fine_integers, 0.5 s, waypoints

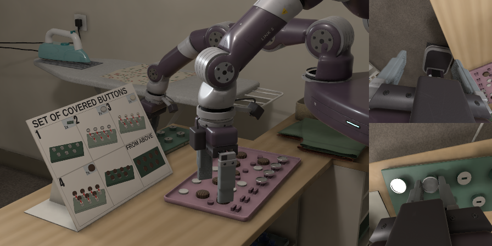R 427 -674 832, 14 -18 -97, -79 -62 1, 33. L 535 190 1040, 0 0 -100, 0 -100 0, 94. Base. Camera 910 1104 1503, -31 -89 -33, -95 33 0
42722,-67428,83159,27180,-13185,3089,3306,53526,19027,103953,-31406,2,30,9400,0,0,0

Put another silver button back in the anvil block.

42722,-67428,81959,27157,-13177,3151,2607,53474,19118,103937,-31411,3,36,9400,-10,1,11
